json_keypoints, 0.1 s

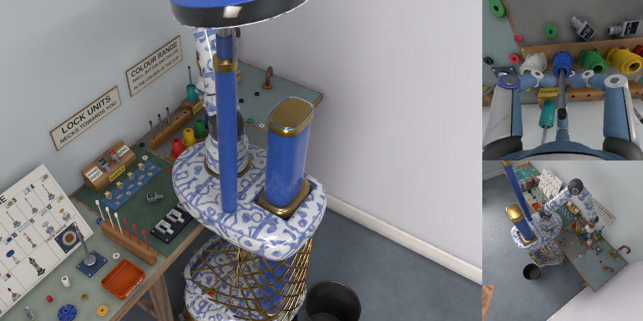R 368 -283 130, 0 0 -100, 55 83 0, 23, tips 0 -20 132, 17 10 132, -16 9 132. Base. Camera -625 876 1376, 40 -56 -72, -81 -58 0
{"arm": {"points": [367.3, -283.1, 250.4, 355.8, -301.1, 130.4, 379.5, -265.5, 130.4], "thumb": [0.0, -19.8, 132.5], "index": [17.0, 9.7, 132.5], "middle": [-16.5, 9.3, 132.0]}, "base": [0.0, 0.0, 0.000]}

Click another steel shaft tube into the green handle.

{"arm": {"points": [367.3, -283.1, 257.8, 355.8, -301.2, 137.8, 379.6, -265.4, 137.8], "thumb": [0.0, -20.2, 132.6], "index": [17.0, 9.6, 132.7], "middle": [-16.9, 10.0, 132.9]}, "base": [-0.1, 0.2, 0.000]}
